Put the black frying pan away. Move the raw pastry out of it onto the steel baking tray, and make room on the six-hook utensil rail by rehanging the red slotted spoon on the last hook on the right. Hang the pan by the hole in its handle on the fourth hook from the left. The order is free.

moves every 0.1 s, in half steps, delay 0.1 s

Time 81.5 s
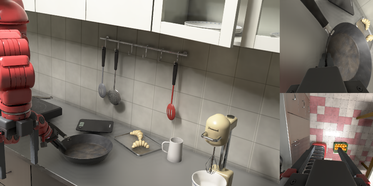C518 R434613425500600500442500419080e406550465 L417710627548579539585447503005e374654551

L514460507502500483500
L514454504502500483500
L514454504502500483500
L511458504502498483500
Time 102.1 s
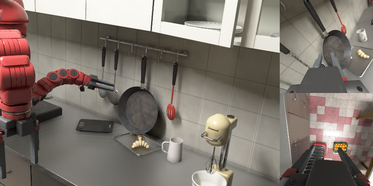C518 R434612425500600500442500419080e406551464 L474640691593527523509546412028e379636639

done
